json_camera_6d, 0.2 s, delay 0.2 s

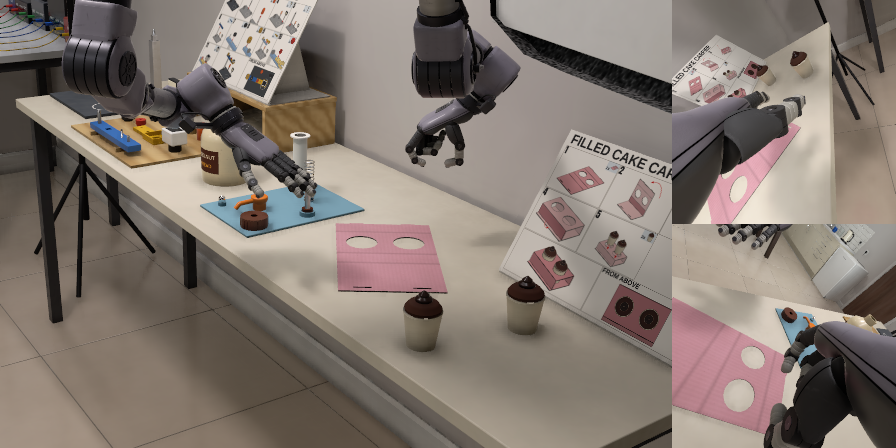R 196 -113 1878, -3 93 37, -99 -9 15, 21, tips 16 21 108, 23 71 109, 5 43 74, -11 40 66, -27 37 60. L -148 -47 1741, 2 93 36, -91 -13 39, 49, tips 69 -87 86, 31 -146 93, 5 -157 97, -20 -148 93, -44 -123 85. Base. Camera 759, 3 -93 -38
{"right": {"position": [0.196, -0.113, 1.878], "rotation": [-0.169, 0.364, -0.916, -0.985, -0.089, 0.147], "gripper": 0.021, "thumb": [0.016, 0.021, 0.108], "index": [0.023, 0.071, 0.109], "middle": [0.005, 0.043, 0.074], "ring": [-0.011, 0.040, 0.066], "little": [-0.027, 0.037, 0.060]}, "left": {"position": [-0.148, -0.047, 1.741], "rotation": [-0.415, 0.332, -0.847, -0.910, -0.130, 0.394], "gripper": 0.049, "thumb": [0.069, -0.087, 0.086], "index": [0.031, -0.146, 0.093], "middle": [0.005, -0.157, 0.097], "ring": [-0.020, -0.148, 0.093], "little": [-0.044, -0.123, 0.085]}, "base": [0.000, 0.000, 0.000]}

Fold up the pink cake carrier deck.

{"right": {"position": [0.195, -0.072, 1.895], "rotation": [-0.169, 0.364, -0.916, -0.985, -0.089, 0.147], "gripper": 0.021, "thumb": [0.015, 0.021, 0.108], "index": [0.023, 0.071, 0.109], "middle": [0.005, 0.043, 0.075], "ring": [-0.011, 0.040, 0.067], "little": [-0.027, 0.038, 0.060]}, "left": {"position": [-0.149, -0.005, 1.758], "rotation": [-0.415, 0.332, -0.847, -0.910, -0.130, 0.394], "gripper": 0.049, "thumb": [0.069, -0.087, 0.087], "index": [0.031, -0.146, 0.093], "middle": [0.005, -0.157, 0.097], "ring": [-0.021, -0.148, 0.094], "little": [-0.045, -0.125, 0.081]}, "base": [0.000, 0.000, 0.000]}
